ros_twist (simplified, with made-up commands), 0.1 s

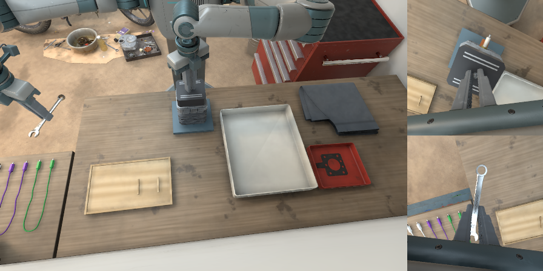R 558 -511 227, 0 0 -100, 42 91 0, 13. L 480 -21 216, 1 0 -100, -52 85 0, 12. Base. Camera 973 -44 813, -43 7 -90, 12 99 2

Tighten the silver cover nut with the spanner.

right_twist: {linear: {x: 0.000, y: 0.000, z: 0.000}, angular: {x: 0.00, y: 0.00, z: 0.00}}
right_gripper: {position: 0.000}
left_twist: {linear: {x: 0.000, y: 0.000, z: 0.000}, angular: {x: 0.00, y: -0.01, z: -2.07}}
left_gripper: {position: 0.000}
cmd_vel: {linear: {x: 0.000, y: 0.000}, angular: {z: 0.00}}
